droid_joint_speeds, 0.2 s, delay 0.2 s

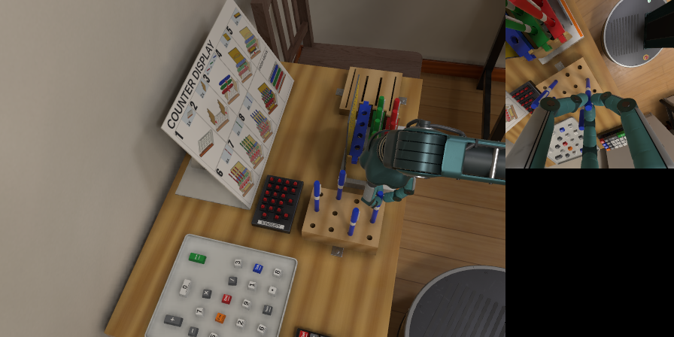R joints -30 2 101 -38 -88 -112, 400 108 153, 0 0 -100, -75 66 0, 7, tips 0 -12 151, 9 5 151, -11 6 152. Torso joints 829. Base. Camera 261 578 936, 40 -41 -82, -81 -58 -11

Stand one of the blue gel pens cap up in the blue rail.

[0.06, 0.13, 0.41, -0.02, -0.39, -0.37, 0.83, 0.000, 0.000, 0.000, 0.000, 0.000, 0.000, 0.001, 0.000, 0.005, 0.000, 0.000, 0.000, 0.00]
